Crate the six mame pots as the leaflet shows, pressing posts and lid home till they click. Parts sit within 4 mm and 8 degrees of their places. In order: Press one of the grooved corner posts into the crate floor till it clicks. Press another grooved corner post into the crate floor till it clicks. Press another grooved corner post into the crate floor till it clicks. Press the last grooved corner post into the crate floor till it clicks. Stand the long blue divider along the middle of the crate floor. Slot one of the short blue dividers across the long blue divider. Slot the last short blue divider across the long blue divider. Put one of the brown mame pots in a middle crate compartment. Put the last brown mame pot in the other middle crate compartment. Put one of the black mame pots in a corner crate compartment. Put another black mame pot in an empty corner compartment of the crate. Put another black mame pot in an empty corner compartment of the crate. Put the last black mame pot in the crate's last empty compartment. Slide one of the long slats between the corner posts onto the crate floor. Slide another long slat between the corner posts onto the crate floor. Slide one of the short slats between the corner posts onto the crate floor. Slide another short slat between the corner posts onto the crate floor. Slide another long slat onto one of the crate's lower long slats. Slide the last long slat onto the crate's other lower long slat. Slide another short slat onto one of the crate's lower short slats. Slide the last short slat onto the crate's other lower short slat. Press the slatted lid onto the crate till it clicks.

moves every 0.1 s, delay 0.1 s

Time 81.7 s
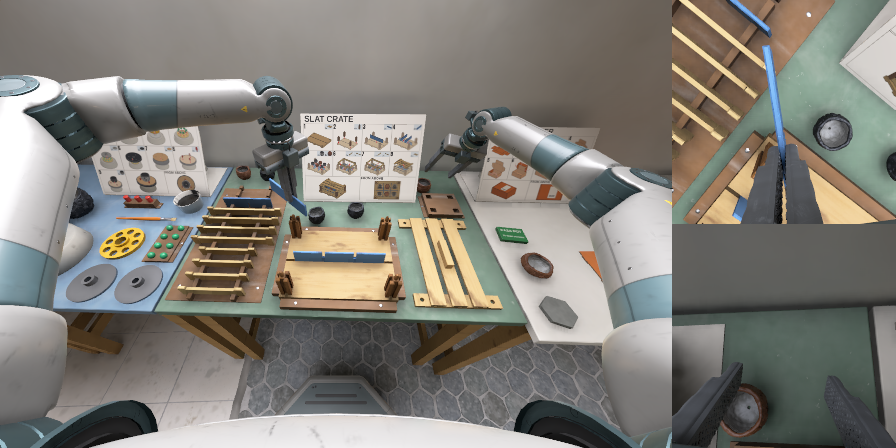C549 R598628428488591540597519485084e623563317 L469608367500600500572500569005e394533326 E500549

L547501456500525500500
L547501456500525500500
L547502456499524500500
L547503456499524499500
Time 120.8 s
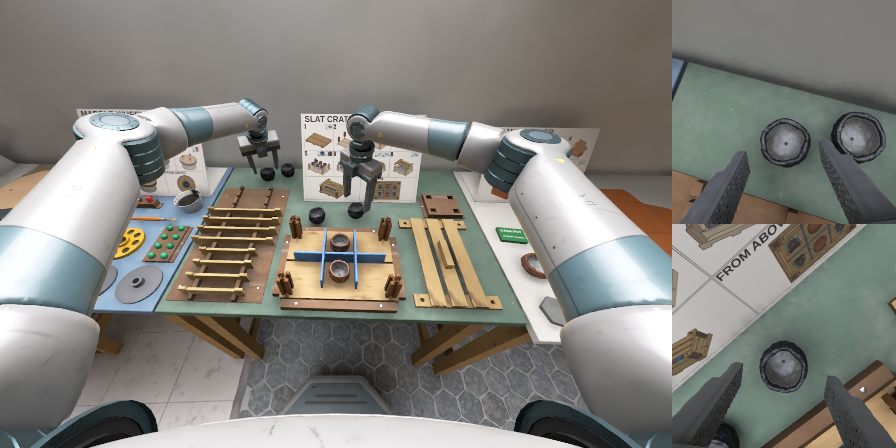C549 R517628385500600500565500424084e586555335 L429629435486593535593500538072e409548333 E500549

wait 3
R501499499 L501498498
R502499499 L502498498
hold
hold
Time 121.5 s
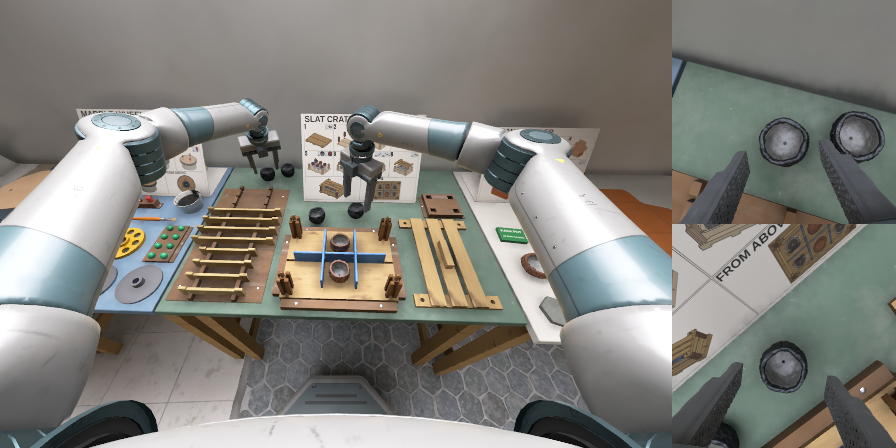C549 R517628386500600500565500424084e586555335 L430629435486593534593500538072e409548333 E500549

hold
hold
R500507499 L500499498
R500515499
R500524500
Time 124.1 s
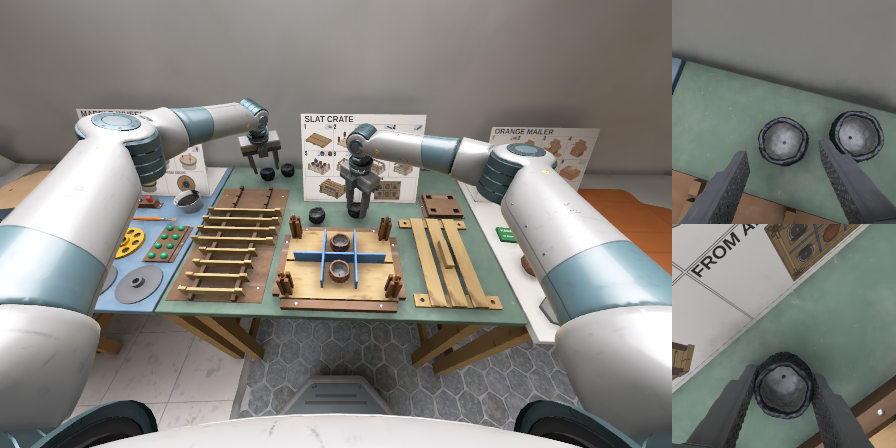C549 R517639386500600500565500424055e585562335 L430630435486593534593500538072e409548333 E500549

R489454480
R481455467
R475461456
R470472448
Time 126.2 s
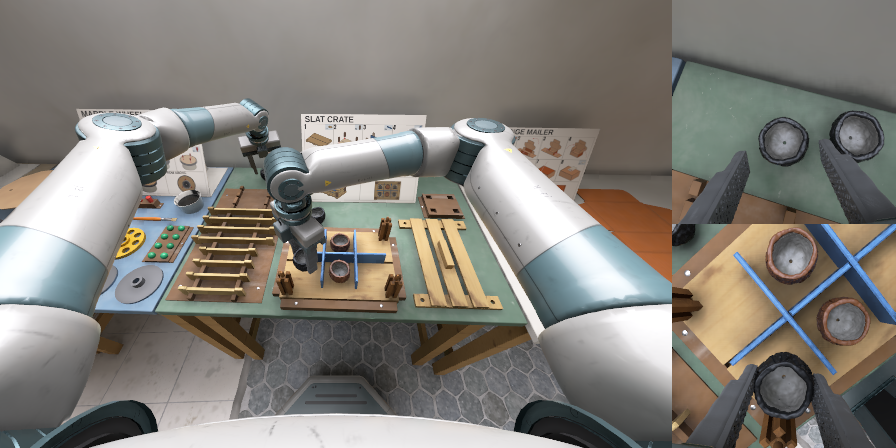C549 R480620323500600501564500424055e563552338 L430630435486593534593500538072e409548333 E500549

hold
hold
hold
R502499499
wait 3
R501505498500499500500
R500511497
R500519497
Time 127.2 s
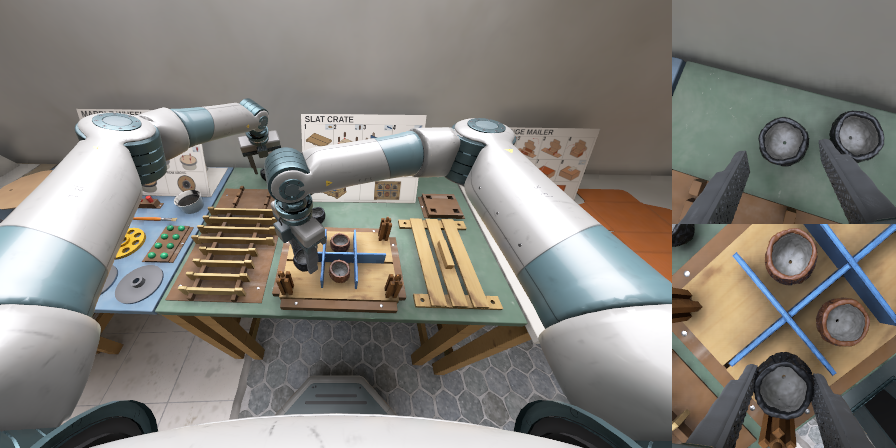C549 R481621323500600501565500424055e563552338 L430630435486593534593500538072e409548333 E500549

R500523498
R501526499
R501526499
R501521499
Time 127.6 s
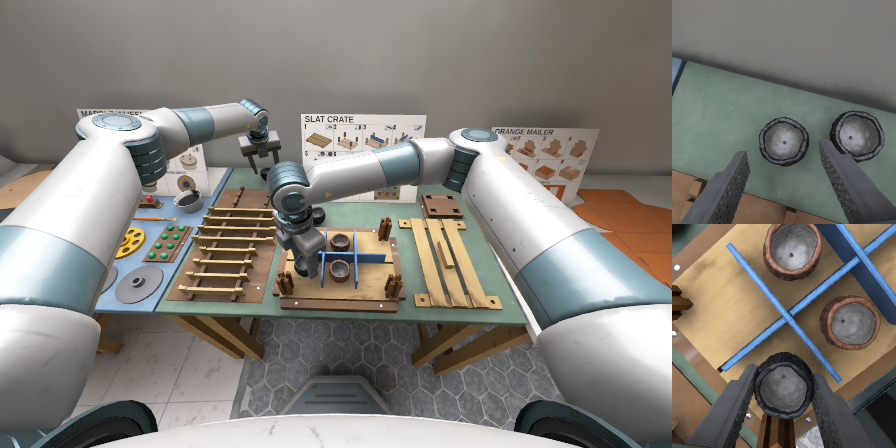C549 R480628323501600501565500424055e563557338 L430630435486593534593500538072e409548333 E500549

R501515499
hold
hold
hold
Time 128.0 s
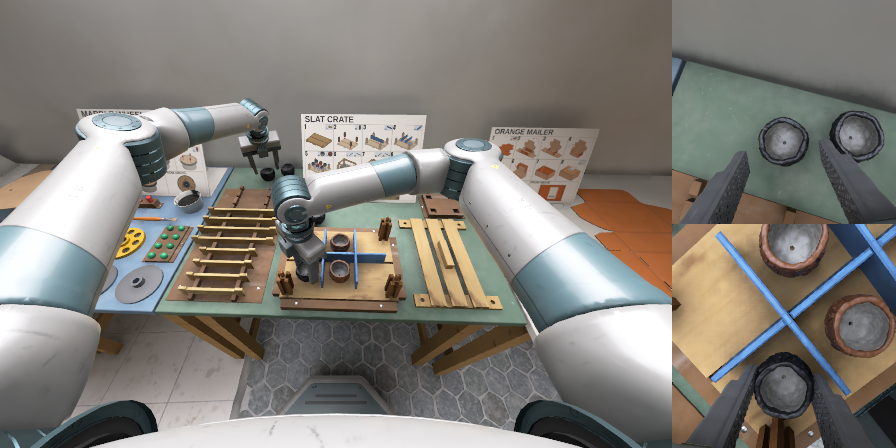C549 R480634323500600501565500424055e563561338 L430630435486593534593500538072e409548333 E500549

hold
L500505501
L499512504
L497520507
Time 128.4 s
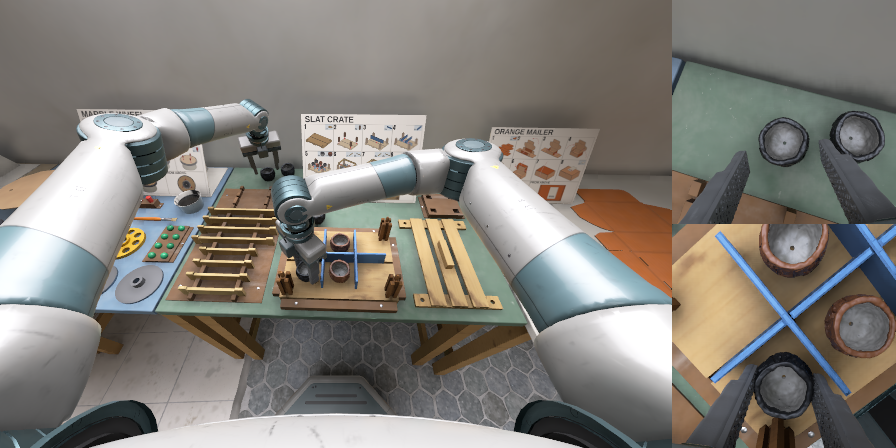C549 R480634323500600501565500424055e563561338 L430630435486593534593500538072e410548334 E500549

L497524509
L497523508
L498518506
L499511502
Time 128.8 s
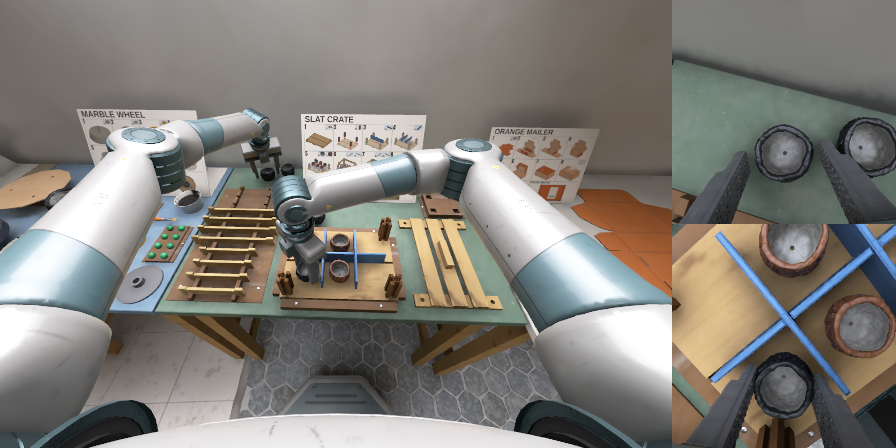C549 R480634323500600501565500424055e563561338 L429638438486593534593500538072e415555335 E500549

hold
L500500499
hold
R501500499500500500510 L501498498500500500460
R501500499500500500506 L501499498500500500460
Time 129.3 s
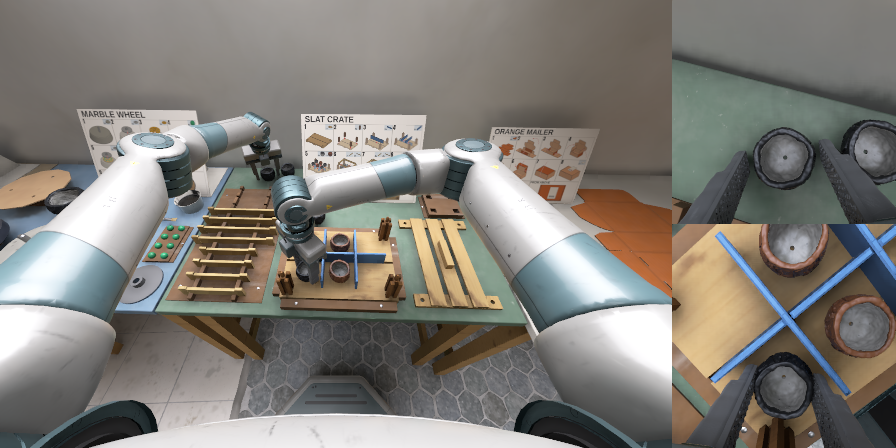C549 R480634323500600501565500424055e563561338 L428640439486593534593500538072e417557335 E500549

L501499498500500500460
hold
L501498498
L501498498501500500460
L501498498501500500490
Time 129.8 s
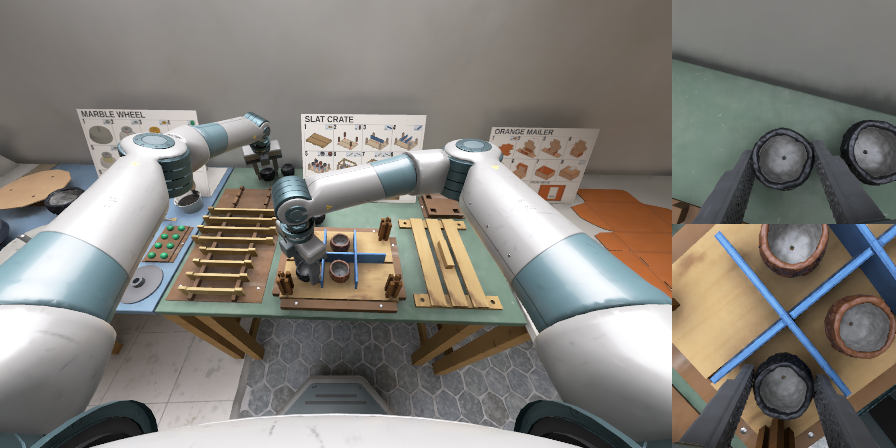C549 R481634323500600501565500424061e563561338 L428640439486593534592500538058e417557335 E500549

L500498498500500500490
L500498498500500500490
hold
hold
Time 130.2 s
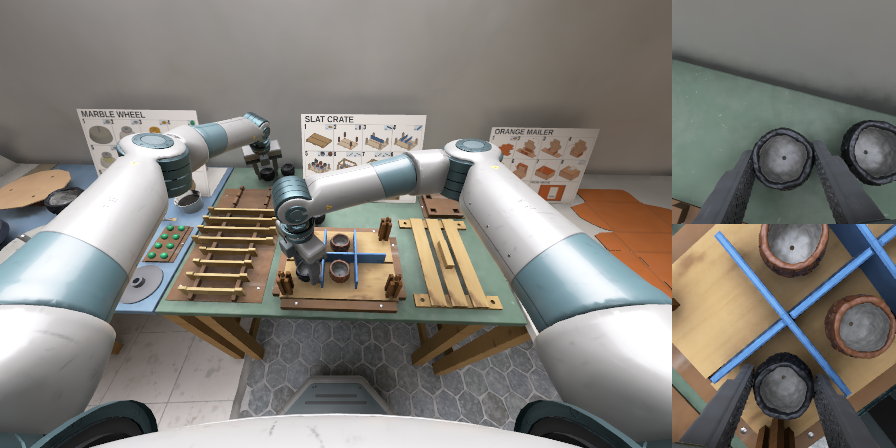C549 R481634323500600501565500424061e563561338 L428640439486593534592500538058e417557335 E500549

hold
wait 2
R501489499 L502486497
R501476499 L504473495500498501500
R502458499 L512458487500493501500
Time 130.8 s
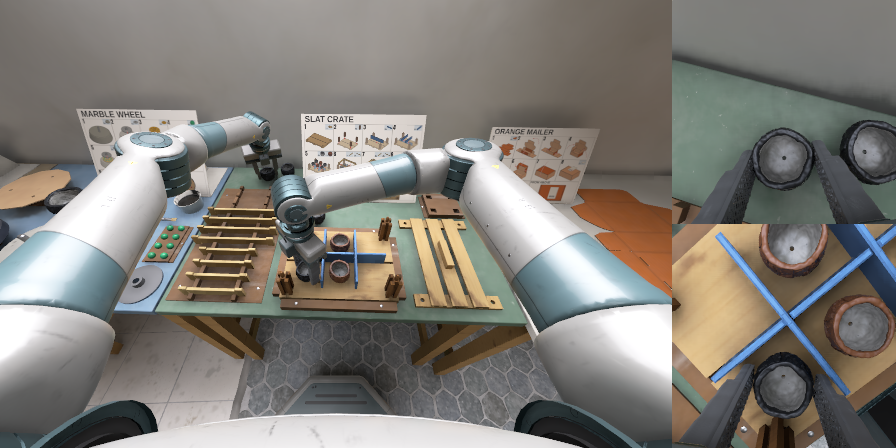C549 R481633322500600500565500424061e563561338 L429639439486593535593500538058e416557335 E500549

R507447499500499500500 L522452477500488500500
R519444501500496500500 L532454466500482500500e497462499
R533449504500493500489 L539462459500478500500e506464501
R549464507500489500500 L542472456499475500500
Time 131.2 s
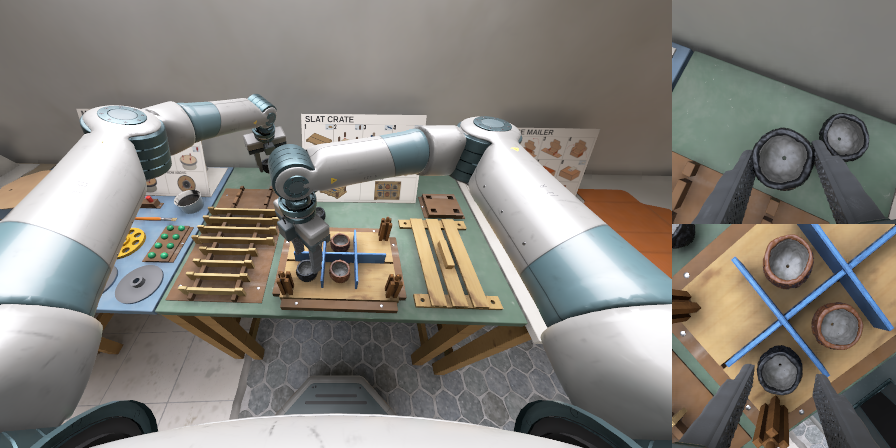C549 R484617323500600501567500426061e566551338 L436625432481593533586500551058e413546334 E500549

R561480509500487500500 L545479455499474500500
R567492510500486500500 L545484454499474500500
R569497510500486499500 L545487453499474500500
R570499510500485499500e572499477 L545490453499474500500
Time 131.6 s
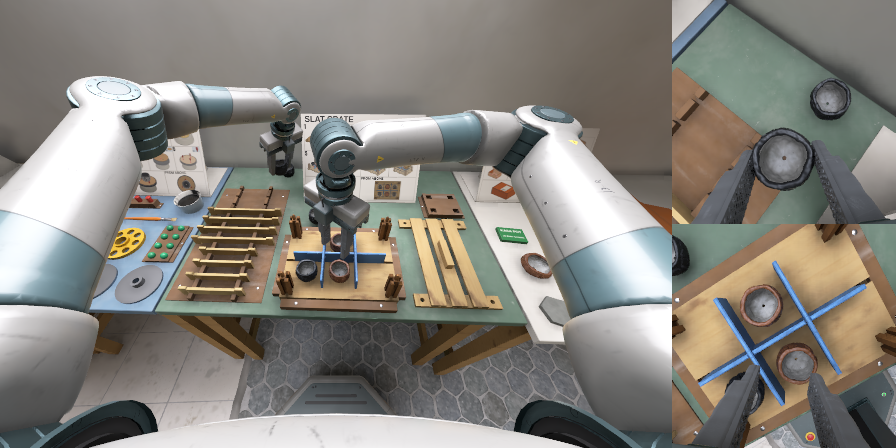C549 R502610326499600501577501436050e583546336 L449618418473593526569500573058e416536334 E500549

R570499510500485499500 L545493453499474500500e533493505
R570499510499485499500 L545495453499474500500
R570499510499486499500 L546495453499474500500
R570500510500486499500 L546498452499474500500
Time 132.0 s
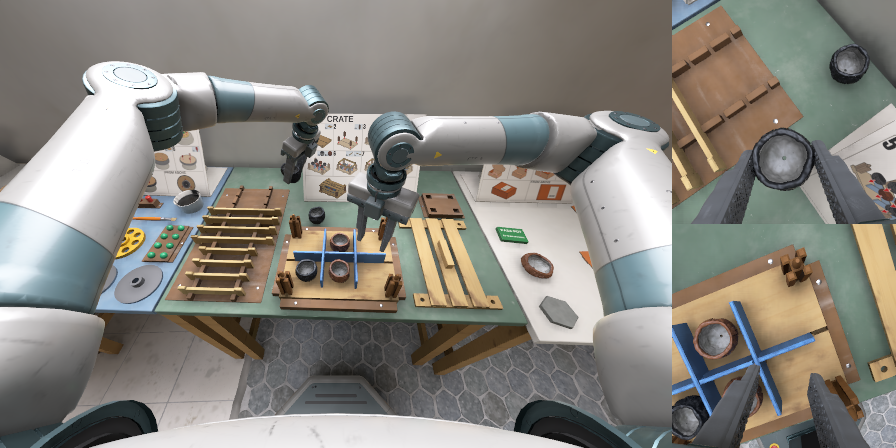C549 R525609330500600501587501450050e607545328 L464616404467593517545500589058e424532336 E500549

R569500510500485499500 L545498453499474500500
R569499510500485500500 L545498453500474500500
R569499510500485499500 L545499453500474500500
R569499510500486499500 L545500453500475500500
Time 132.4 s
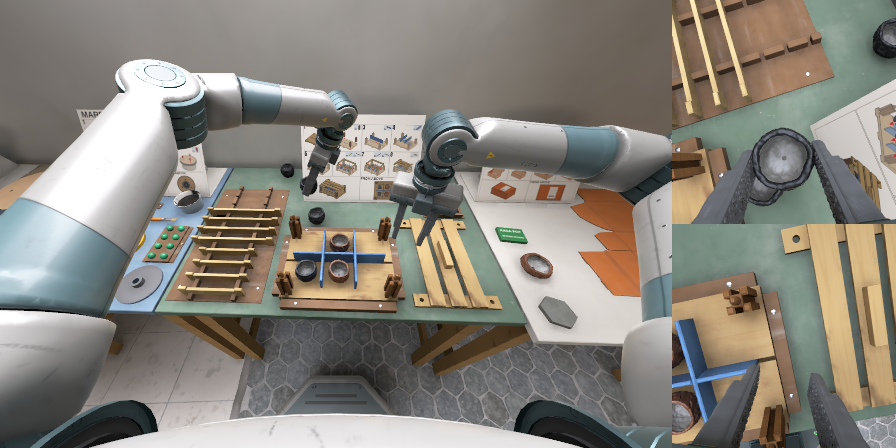C549 R547610334499600500594501465050e627547315 L479616389463593506517500599058e434531337 E500549

R569499510500485499500 L545500453499475500500
R569499510500485499500 L545500454499474500500
R568499510500485499500 L545500454499474500500
R565500510500486499500e531500458 L545500454500474500500
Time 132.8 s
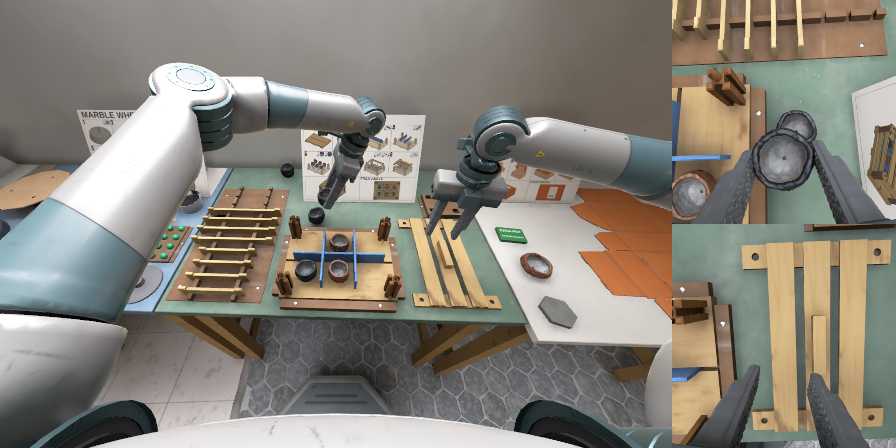C549 R570610338499600500598501481050e643548299 L494616374463593495488500599058e445533337 E500549

R559501509501487499500e525500462 L546501453500475500500
R547502507501490499500e518501471 L546501453500475500500
R535503504500493499500e512502480 L545503454500475500500
R520502502500496499500e506501490 L544504456500475500500
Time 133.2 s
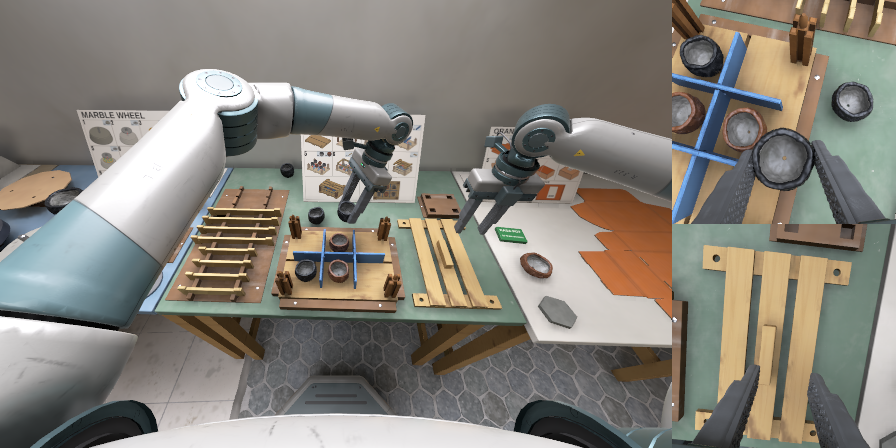C549 R588611341499600500600501495050e652548286 L509617360465593485460500592058e454534336 E500549

R509501501 L541505459500477499500
L533507467499481499500
L524508475499486499500e517507497
L513506485
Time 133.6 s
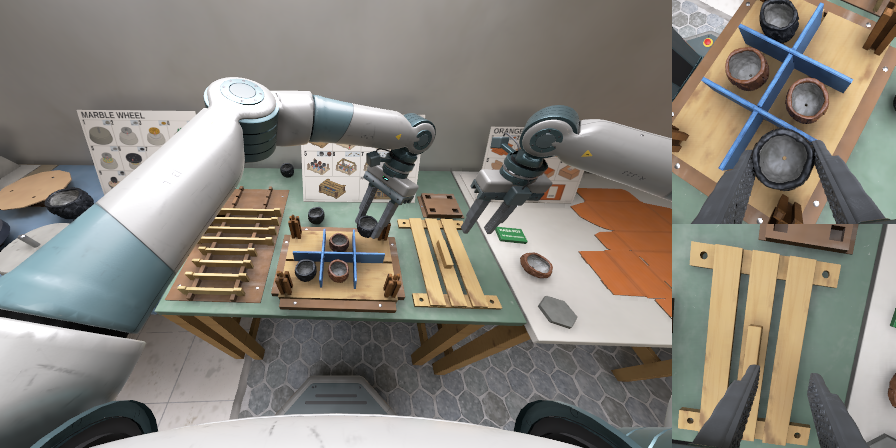C549 R592611342500600500600500497050e653548283 L522619347470593477439500579058e462536335 E500549

L506503492500496500500
hold
hold
hold
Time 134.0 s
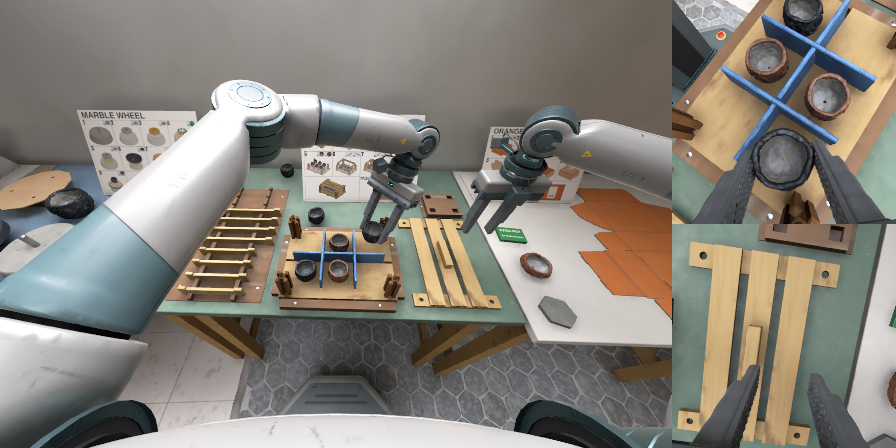C549 R592612342500600500600500497050e653548283 L524620345472593475435500576058e465537335 E500549

hold
hold
R498498499 L498499499
L497499500
R497498499
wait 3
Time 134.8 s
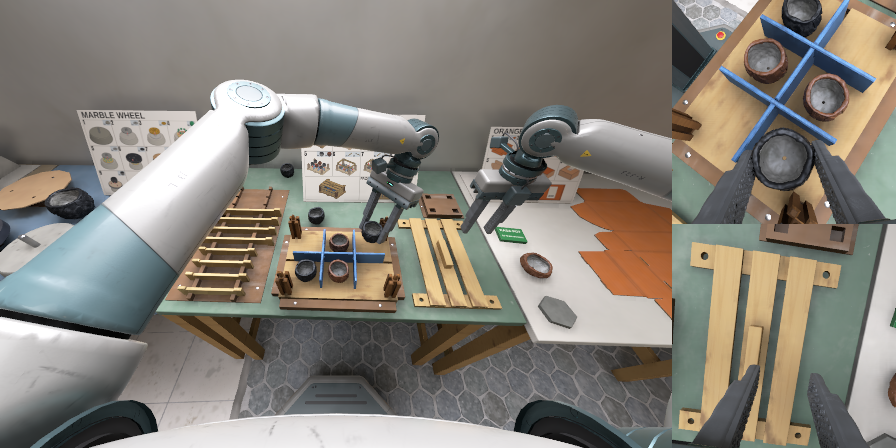C549 R592611342500600500600500497050e653548284 L524620345472593475435501576058e465537335 E500549

L499505498
L498511498
L498519498
L498524499
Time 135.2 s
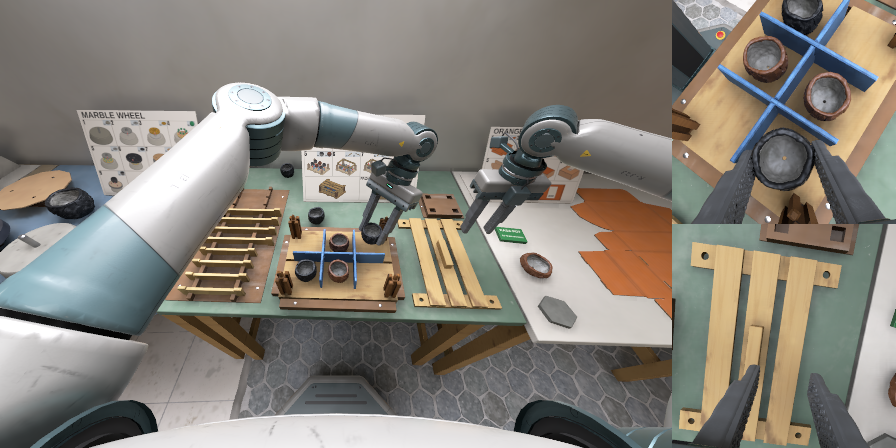C549 R592611342500600500600500497050e653548284 L524623345472593475435501576058e465538335 E500549

L498526499
L499526499
L499521499
L499515499
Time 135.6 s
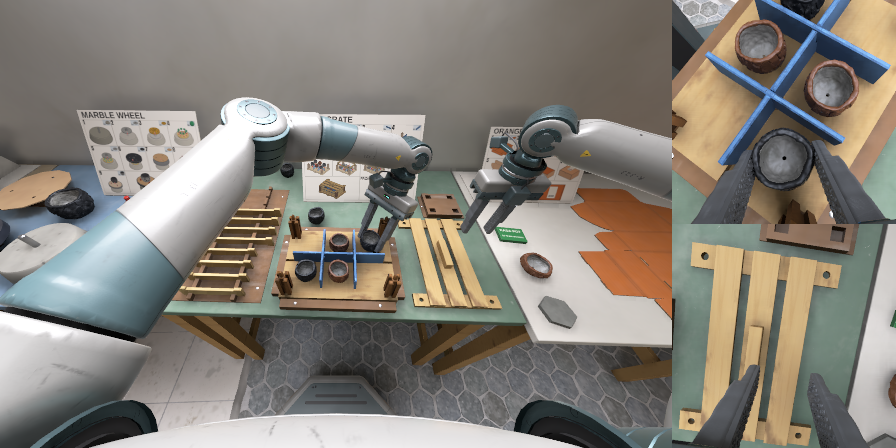C549 R592611342500600500600500497050e653548284 L524631345472592475435501576058e465543335 E500549

L499508499
hold
hold
hold
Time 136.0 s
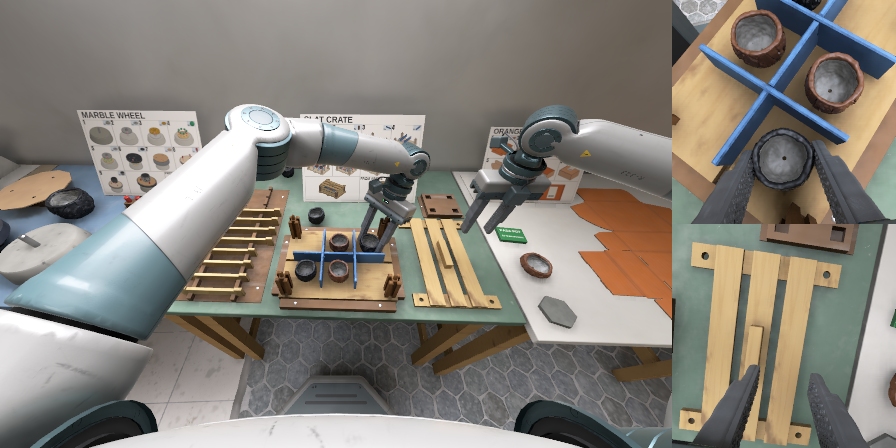C549 R592611342500600500600500497050e653548284 L524634345471593475435500576058e466546335 E500549

L499501499500500500510
L499501499500500500506
hold
hold
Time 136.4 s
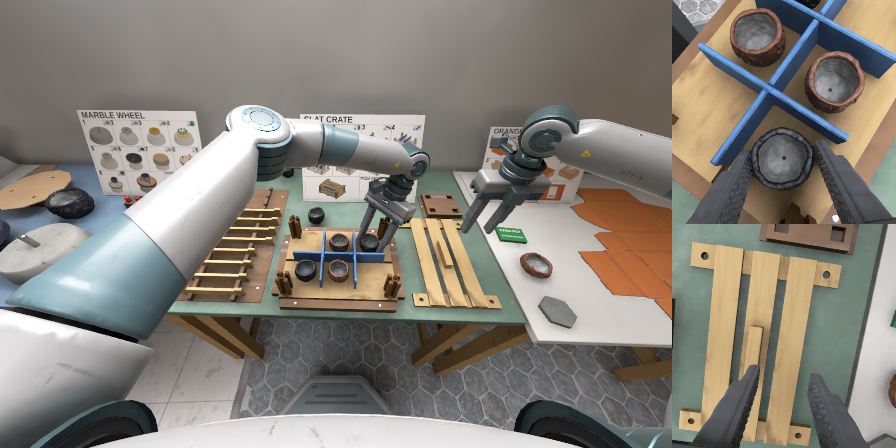C549 R592611342500600500600500497050e653548284 L524635345471592475435500576064e466546335 E500549

L499496498
L499487499
L499475499
L498458501500501500500
L496445502500502500500
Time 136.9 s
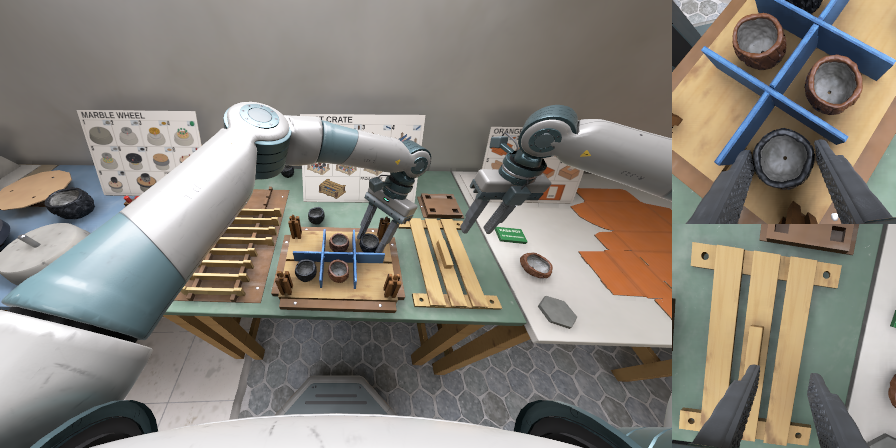C549 R592611342500600500600500497050e653548284 L524632345471593475435500576064e465544335 E500549

L492437507501506500500
L486434512501510500500
L479437520501515500500
L474444527501519501500
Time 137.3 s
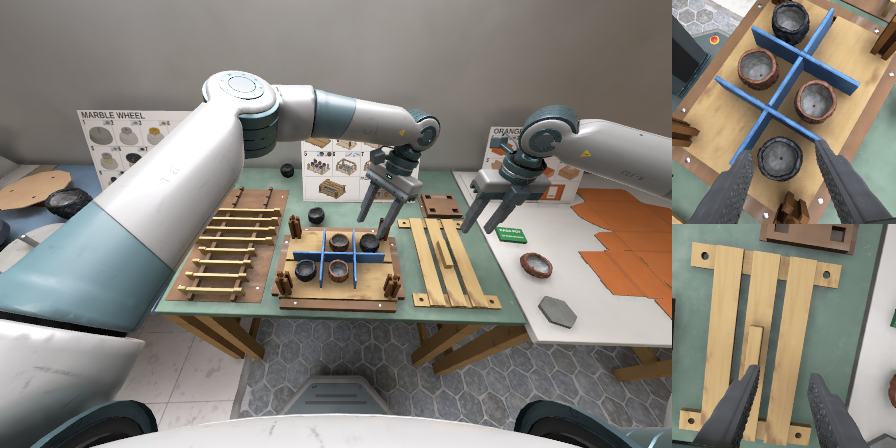C549 R592611342500600500600500497050e653548284 L522613347470593478439500579064e463533335 E500549

L470453531501522501500
L469462533502524502521e491472495
L469470534502525502500e490475495
L469475534502525502500
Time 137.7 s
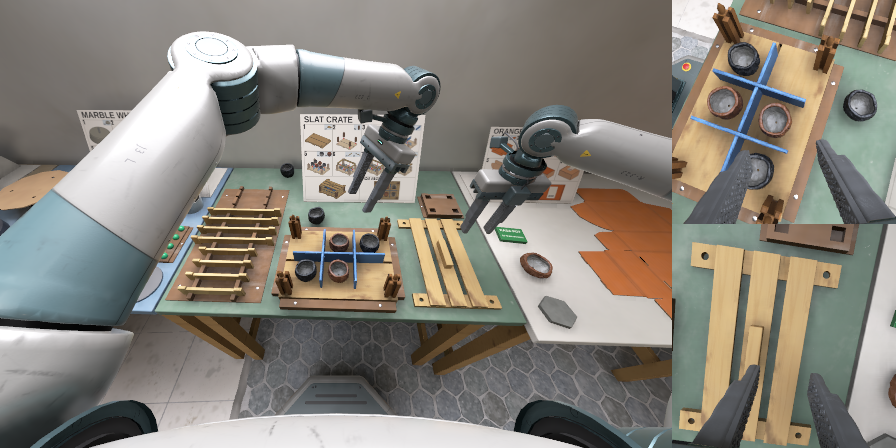C549 R592611342500600500600500497050e653548284 L513597357466593486459498591082e458522333 E500549

L469480534502524501500
L469483534502524501500
L469487535503524501500
L470489534503525501500
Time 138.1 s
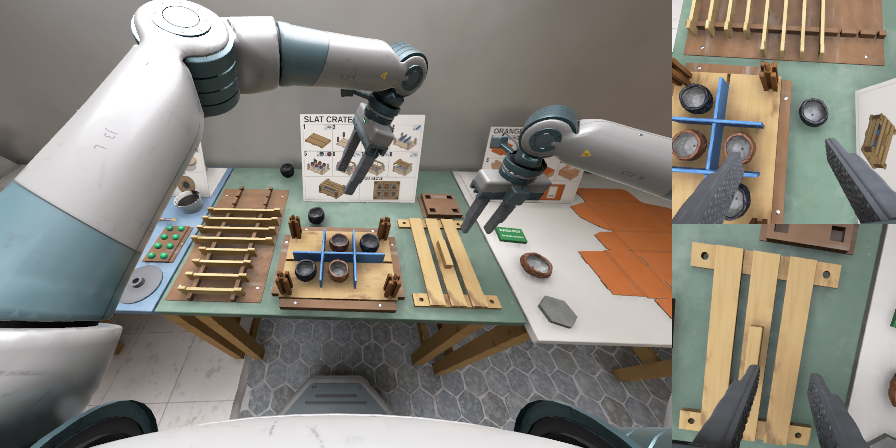C549 R592611342500600500600500497050e653548284 L503590368462593498486496599085e452516333 E500549

L470491534503525501500
L470492534502524502500
L470494534502524502500
L470496534502524501500
